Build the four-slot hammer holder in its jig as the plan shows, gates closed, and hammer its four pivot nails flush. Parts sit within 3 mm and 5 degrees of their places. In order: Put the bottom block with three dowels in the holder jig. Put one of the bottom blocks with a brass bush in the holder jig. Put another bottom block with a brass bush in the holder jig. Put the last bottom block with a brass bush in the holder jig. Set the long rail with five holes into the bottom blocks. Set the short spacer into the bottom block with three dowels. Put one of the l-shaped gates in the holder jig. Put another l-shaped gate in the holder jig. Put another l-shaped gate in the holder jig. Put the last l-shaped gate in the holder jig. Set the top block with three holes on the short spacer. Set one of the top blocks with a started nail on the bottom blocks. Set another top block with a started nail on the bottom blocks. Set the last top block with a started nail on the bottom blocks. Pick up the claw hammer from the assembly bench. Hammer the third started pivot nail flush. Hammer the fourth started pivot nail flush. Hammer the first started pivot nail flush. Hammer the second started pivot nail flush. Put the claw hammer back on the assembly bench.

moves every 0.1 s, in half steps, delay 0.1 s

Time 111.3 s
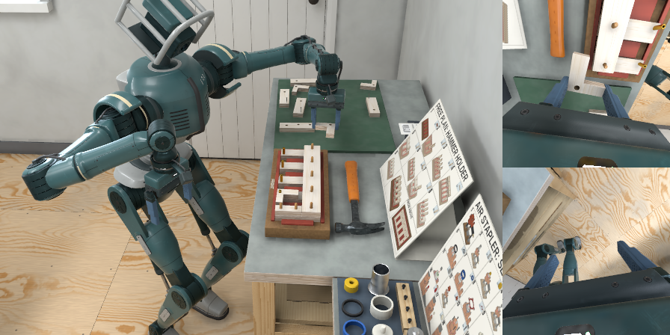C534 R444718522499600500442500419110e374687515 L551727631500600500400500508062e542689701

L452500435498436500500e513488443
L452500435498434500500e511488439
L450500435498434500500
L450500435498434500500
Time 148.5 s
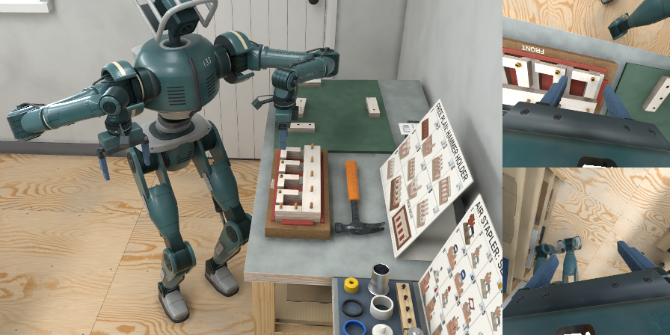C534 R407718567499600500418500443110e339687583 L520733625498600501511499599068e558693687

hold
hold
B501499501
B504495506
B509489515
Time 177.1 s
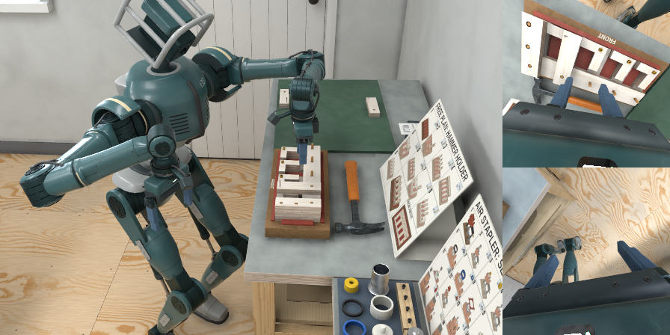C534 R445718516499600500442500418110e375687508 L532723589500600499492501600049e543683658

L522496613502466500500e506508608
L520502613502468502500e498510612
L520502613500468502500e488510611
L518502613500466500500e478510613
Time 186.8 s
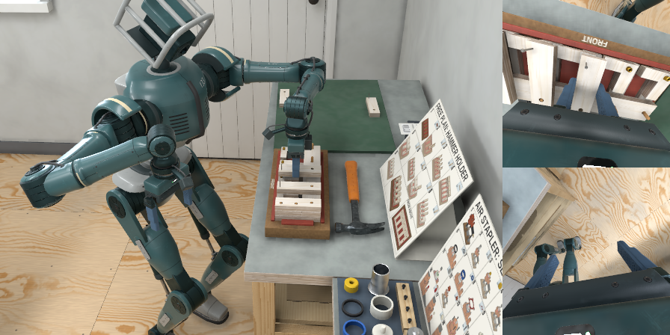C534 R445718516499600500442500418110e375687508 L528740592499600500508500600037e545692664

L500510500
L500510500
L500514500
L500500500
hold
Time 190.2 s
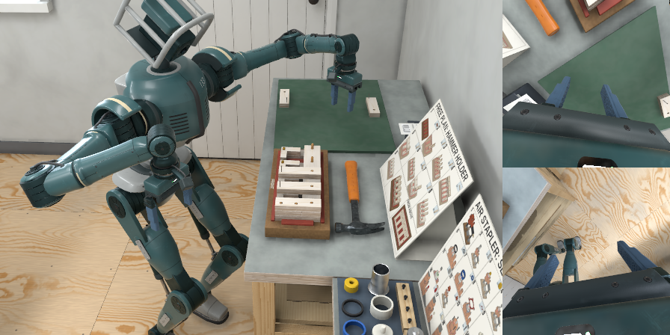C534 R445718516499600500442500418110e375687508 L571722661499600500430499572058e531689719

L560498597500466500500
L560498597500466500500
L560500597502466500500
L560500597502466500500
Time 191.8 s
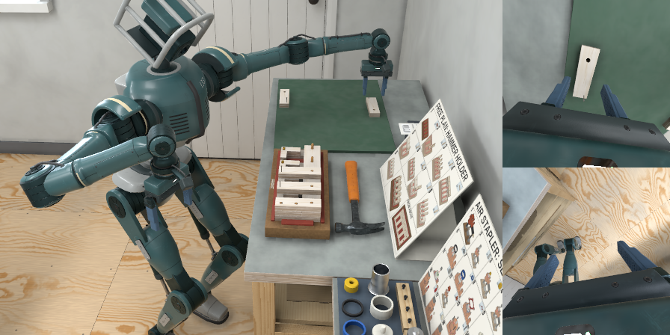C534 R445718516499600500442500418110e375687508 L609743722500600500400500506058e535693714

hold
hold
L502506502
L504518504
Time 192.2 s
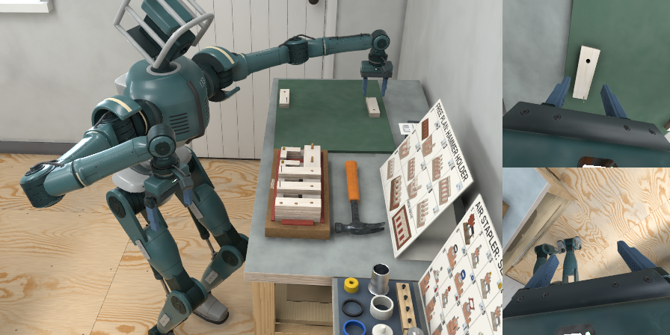C534 R445718516499600500442500418110e375687508 L609743722500600500400500506058e534693714

L504534504500498498500
L504546502
L502548502
L502544500
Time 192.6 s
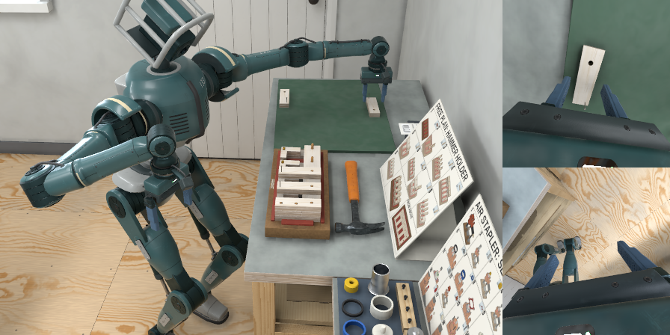C534 R445718516499600500442500418110e375687508 L610750722501600500400501505058e535696714

L500532500
L500522498
hold
hold
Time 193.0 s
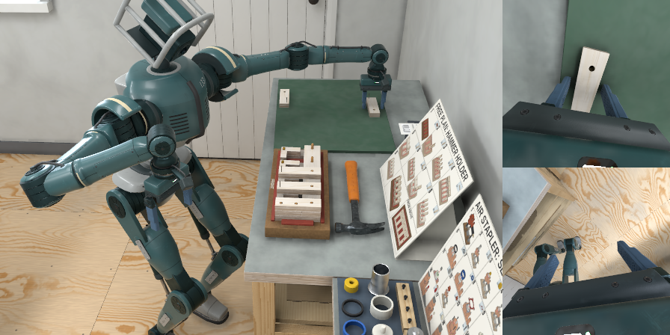C534 R445718516499600500442500418110e375687508 L610757722501600500400501505058e535698713

L500500500
L500500500500500500470
hold
hold
hold
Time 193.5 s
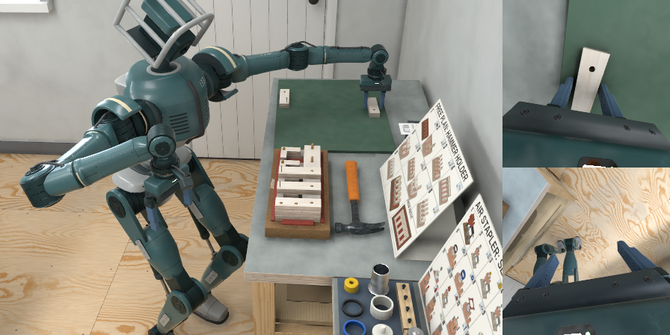C534 R445718516499600500442500418110e375687508 L610757722501600500400501505044e535699713

hold
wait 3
L500490500
L500478502
L500456502
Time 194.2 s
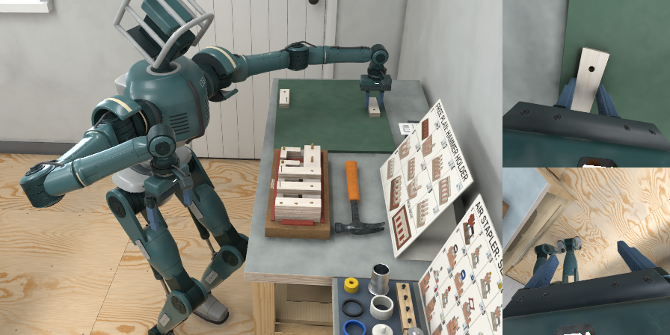C534 R445718516499600500442500418110e375687508 L610756722501600500400501505037e535698713

L500436500
L498414496500498500500
Re500502500 L496400492500496500500e498458500
L483400477502490500500
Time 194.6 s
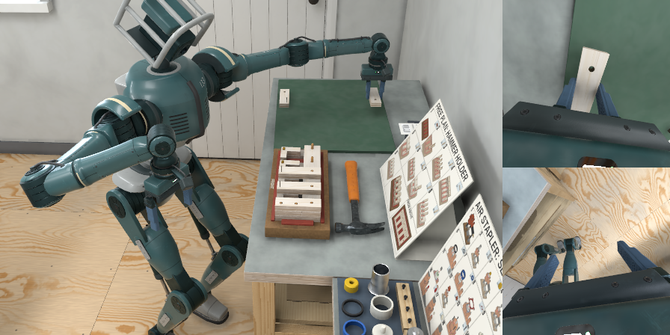C534 R445718516499600500442500418110e375687508 L610744722501600500400501504037e535694714

L470410458502484500500
L456432438500476500500
L448452425498470500500
L441472415500466500500
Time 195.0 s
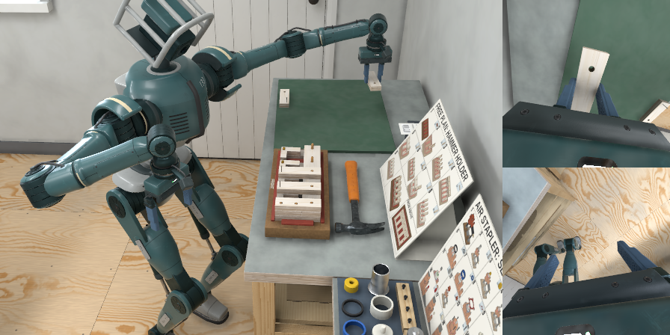C534 R445718516499600500442500418110e375688508 L604725714501600501400501493037e531689719

L439486409500464500500
L437494407498464502500
L437500409498464502500
L439502407498464500500
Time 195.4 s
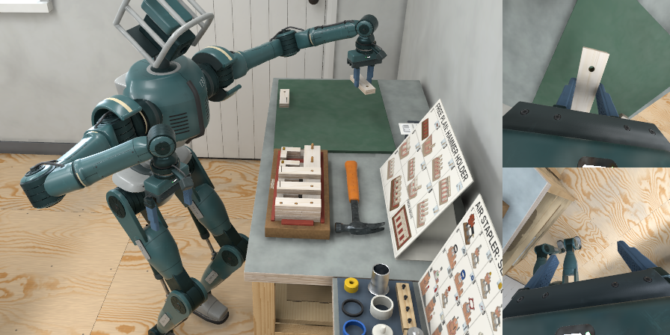C534 R445718516499600500442500418110e375688508 L591721695501600501405502469037e527690725

L439502407498464500500e500496498
L439500407498466500500
L437502405498464500500
L437504405498464502500
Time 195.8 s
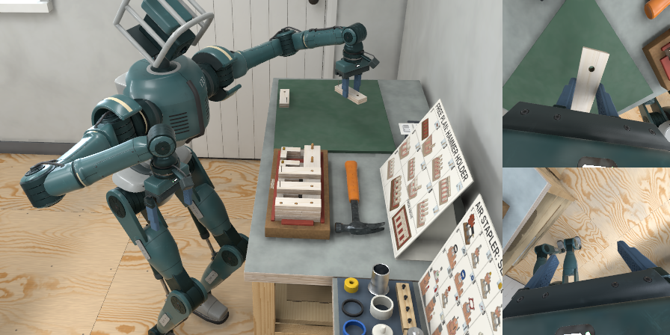C534 R445718516499600500442500418110e375687508 L578721677502600501416502445037e527690725

L439502405496464502500
L439502405496466500500e522490469
L437502405498466500500
L437500407498464500500
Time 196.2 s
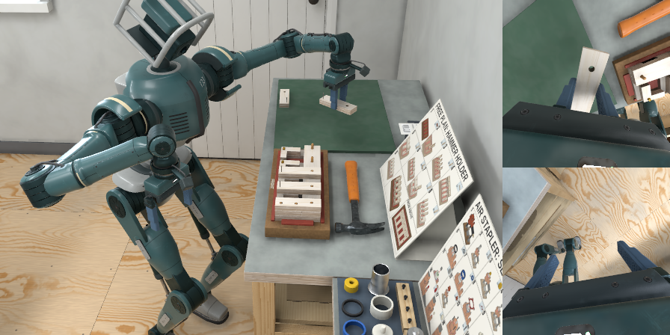C534 R445718516499600500442500418110e375688508 L563721655501600501436501424037e532688717

L437500407498464500500
L439502409498466500500
L439502409498466500500
L437504407498464502500e530486424
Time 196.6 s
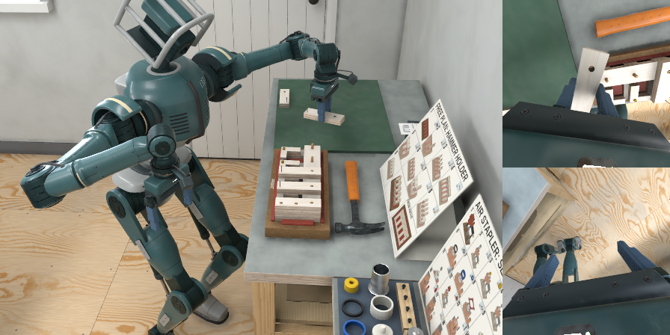C534 R445718516499600500442500418110e375688508 L551721638501600501454501411037e538687708

L439508409498464500500e526484422
L441520411498466500500e522490421
L445532419498470500500
L463546444498478500500
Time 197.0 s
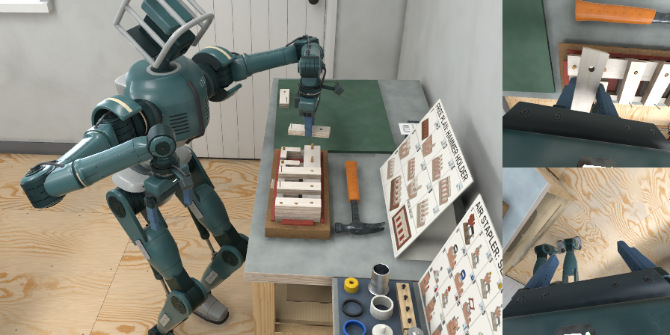C534 R445718516499600500442500418110e375688508 L536724617501600501481501402037e544685687

L480554471498488500500
L493546490
L500530498
L500514500
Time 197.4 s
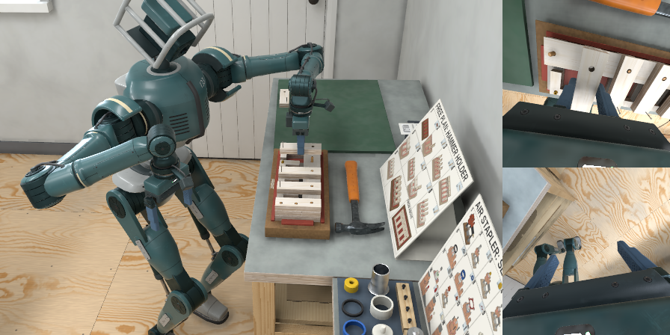C534 R445718516499600500442500418110e375688508 L532734611501600500489500401037e545688684

hold
hold
hold
L500500500500498502500
L500504498500496504500
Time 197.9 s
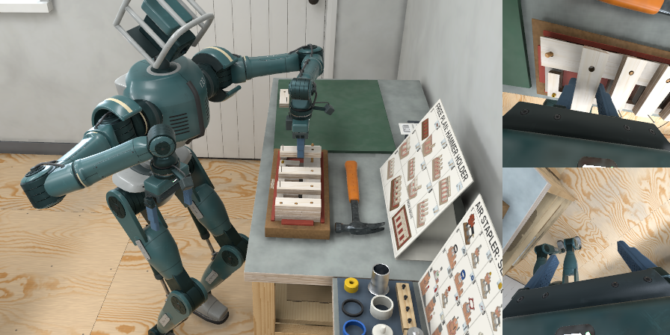C534 R445718516499600500442500418110e375688508 L532735611501600500489500401037e545689684

L500508498
L500510498
L500510500
L500512500
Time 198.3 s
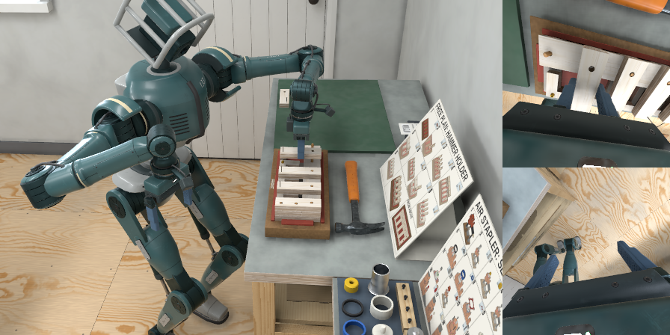C534 R445718516499600500442500418110e375688508 L532736611499600500491500400037e545689684

L500512500
L500512500
L500510500
L500510500
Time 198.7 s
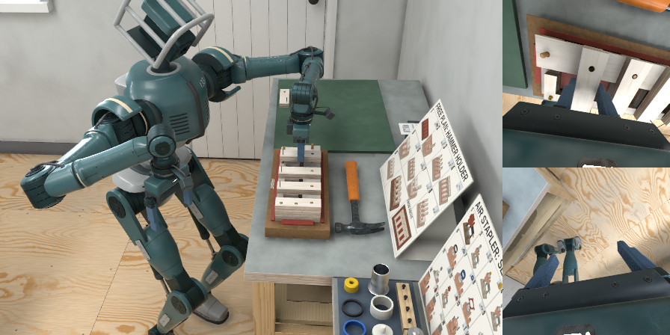C534 R445718516499600500442500418110e375688508 L532739611499600501491500400037e545691684

L500512500
L500512500
L500510500
L500510500
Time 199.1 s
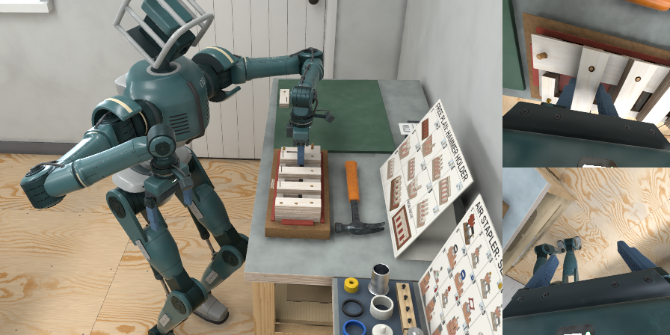C534 R445718516499600500442500418110e375688508 L532741611499600500491500400037e545692684

L500514500
L500500500
hold
hold
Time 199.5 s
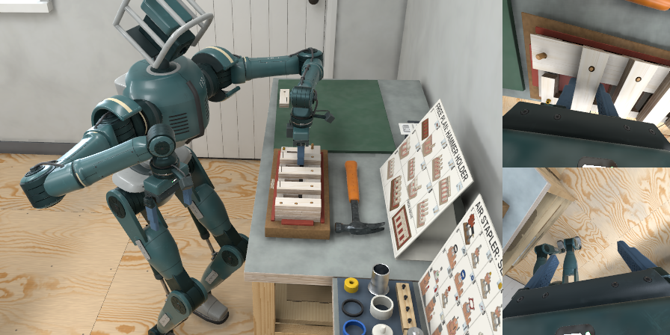C534 R445718516499600500442500418110e375688508 L532741611499600500491500400037e545692684

hold
hold
hold
L500500500500500500512
hold
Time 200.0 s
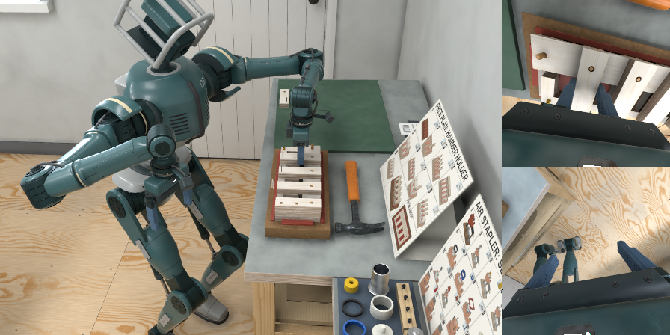C534 R445718516499600500442500418110e375688508 L532741611499600500491500400037e545692684

hold
L500500502
L500498502
L500488500
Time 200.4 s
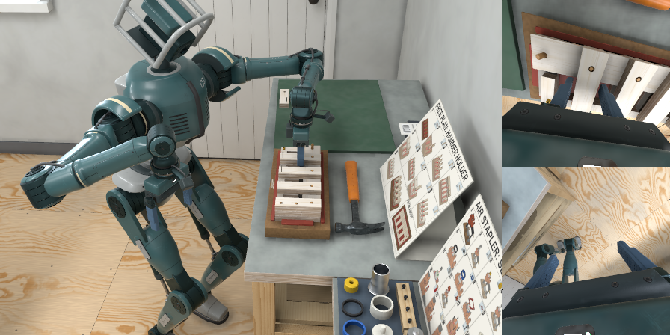C534 R445718516499600500442500418110e375688508 L532741611499600500491500400049e545692684

L500472500
L500450500
L503436510500502500500
L508430536500512500500
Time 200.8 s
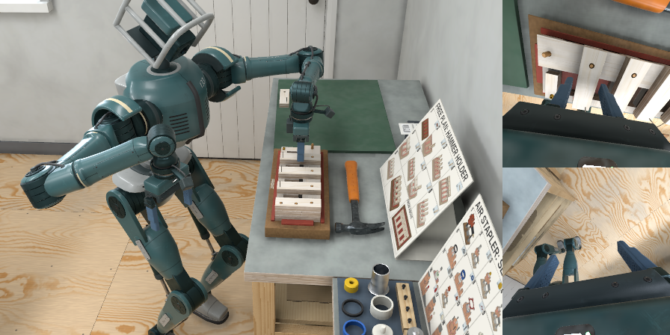C534 R445718516499600500442500418110e375688508 L532736611499600500491500400049e545690684

L516438567500522500500
L521458593500530500500
L526478605502534500509
L526492611502536500500
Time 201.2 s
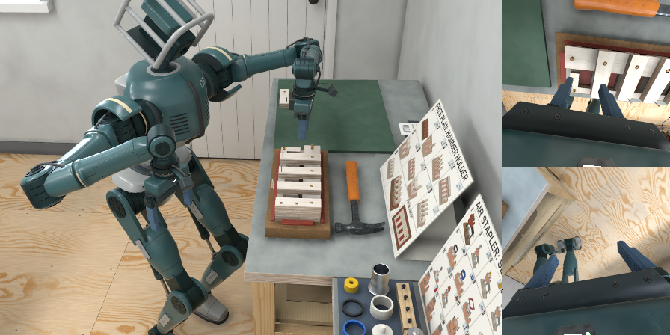C534 R445718516499600500442500418110e375688508 L535723623499600499477499403049e542686695

L526498611502536502500
L524500613502536502500
L522500611502536500500
L518500611502536500500
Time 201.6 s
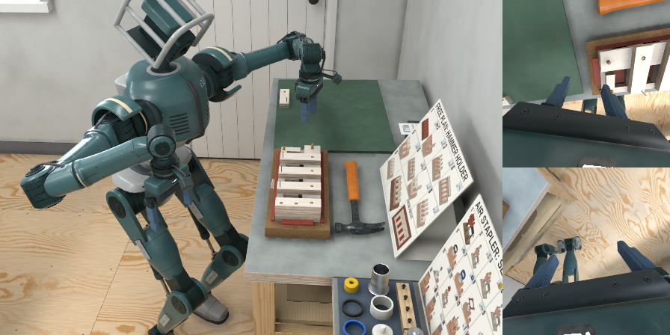C534 R445718516499600500442500418110e375688508 L541722647499600500452499412058e532690717

L512500611502536500500
L506500614502536500500
L500500614502538500500
L494500612502538500500e413514559
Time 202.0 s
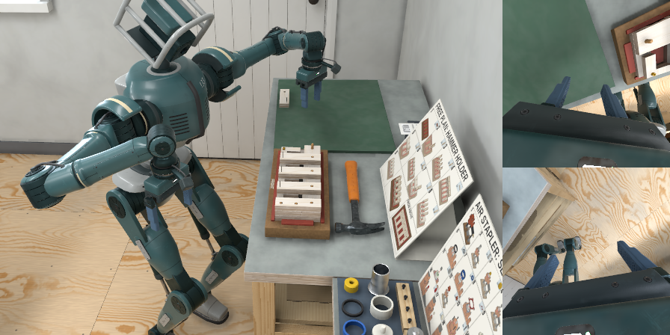C534 R445718516499600500442500418110e375688508 L544722670499600500431499428058e517692735

L490500613502538500500e411516553
L482502611500538502500e404508545
Re500498500 L476502610500538502500e396488538
L472500610502538500500e386470532
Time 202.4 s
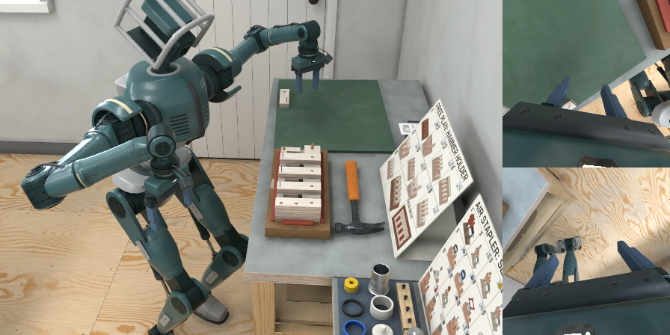C534 R445718516499600500442500418110e376688508 L542722697499600499412499453058e491693749

L468500608502538500500e389460520
L464502606500536500500e386454510
L462506604500536502500e394458502
L462512604502536500500e412476495
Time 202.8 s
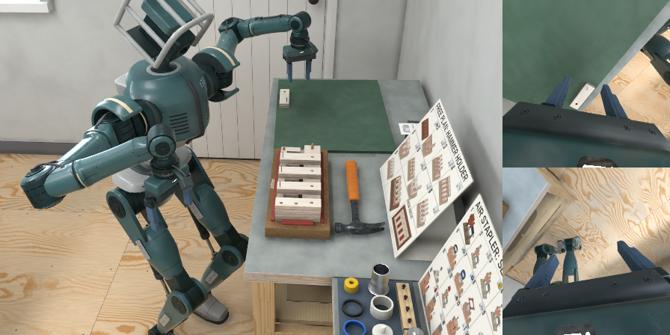C534 R445718516499600500442500418110e375688508 L536722717500600499403499474058e473687752

L464526600502536500500e426502494
L467548590500532500500e440518493
L474566576500526500500e454524495
L483570547502516500500e472522496
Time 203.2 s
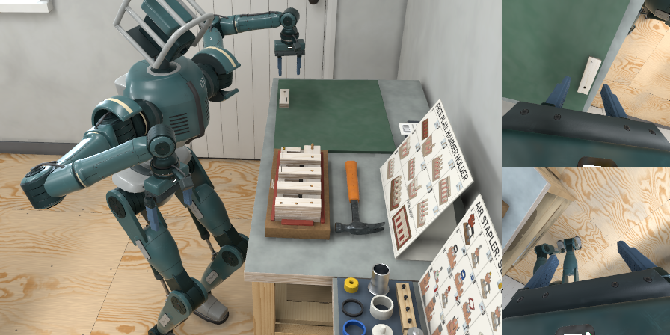C534 R445718516499600500442500418110e376688508 L528730740500600499400500501058e454687751

Re498492500 L491564523502508500500e484518497
L496548508
L500528502500502500500
L500514500
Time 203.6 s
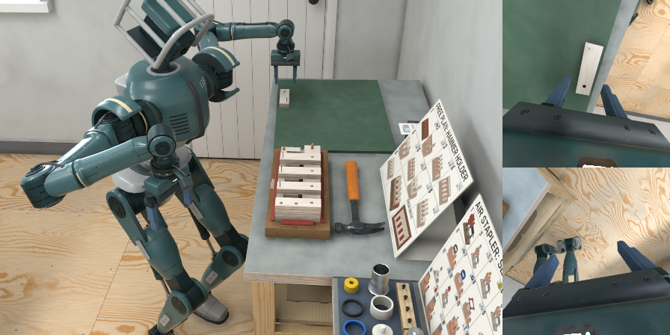C534 R445718516499600500442500418110e375687508 L526741745500600500400500507058e452690750

hold
hold
L500506498
L498516494500498500500
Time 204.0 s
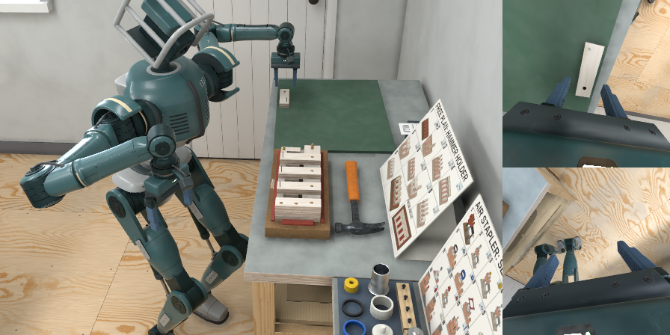C534 R445718516499600500442500418110e375687508 L526743745500600500400500507058e452690750

L496532494
L496544494500498500500
L498548498
L500544500e500518502
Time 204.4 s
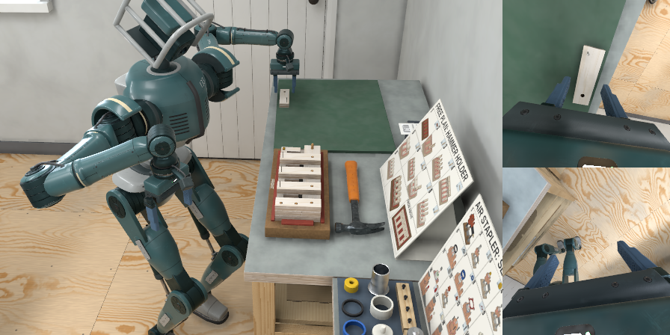C534 R445718516499600500442500418110e375687508 L525752744500600500400500506058e451692750

L500532500
L500522500
hold
hold
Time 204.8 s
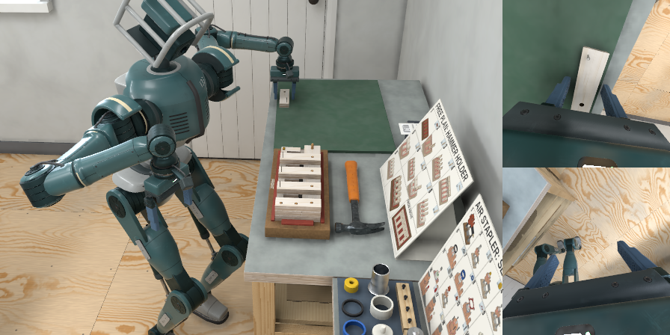C534 R445718516499600500442500418110e375687508 L525757744500600500400500506058e451694750

hold
L500500500500500500470
hold
hold
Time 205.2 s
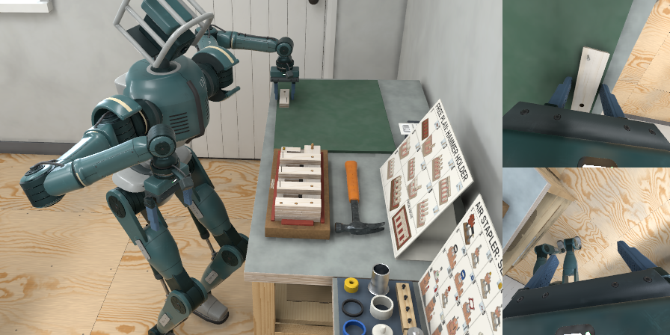C534 R445718516499600500442500418110e375687508 L525757744500600500400500506048e451694750

hold
hold
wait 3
L500490500
L500476500
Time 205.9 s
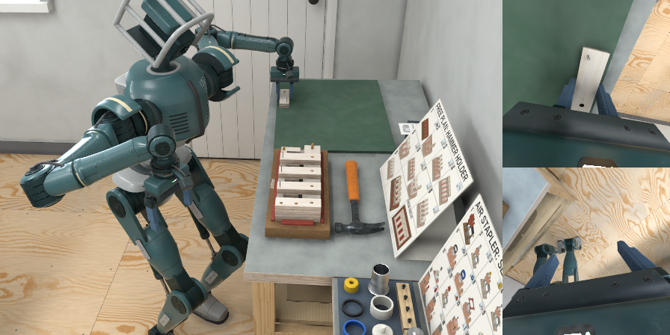C534 R445718516499600500442500418110e375687508 L525757744500600500400500506037e451694750

L500454500
L500432498
L500412496500502500500e504484500
Re502502500 L503398488500504500500
